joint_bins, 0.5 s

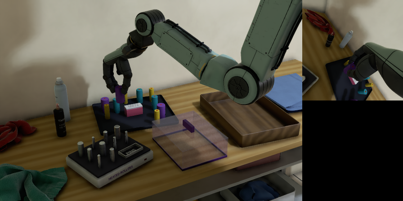R joints -13 11 102 3 -75 -4, 624 152 140, 0 0 -100, 95 30 0, 18, tips 20 35 148, 31 72 150, 7 73 150, -13 48 73. Torso joints 646. Base. Camera -453 753 691, 75 -50 -44, -57 -82 -3

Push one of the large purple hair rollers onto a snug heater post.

79 120 151 98 112 173 8 128 128 128 128 128 128 128 128 128 128 129 126 128 128 128 128
